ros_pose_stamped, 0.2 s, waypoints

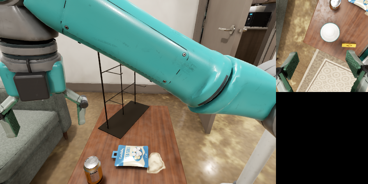R 1013 -2 446, 13 -4 -99, -88 -46 -10, 96. Camera 838 195 628, 4 -89 -46, -100 -5 0
pose: {position: {x: 1.0134, y: -0.0020, z: 0.4462}, orientation: {x: -0.851, y: 0.521, z: -0.068, w: 0.015}}
gripper: {position: 0.0960}

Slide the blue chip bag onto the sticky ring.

pose: {position: {x: 0.9909, y: -0.0261, z: 0.4218}, orientation: {x: -0.820, y: 0.565, z: -0.079, w: 0.040}}
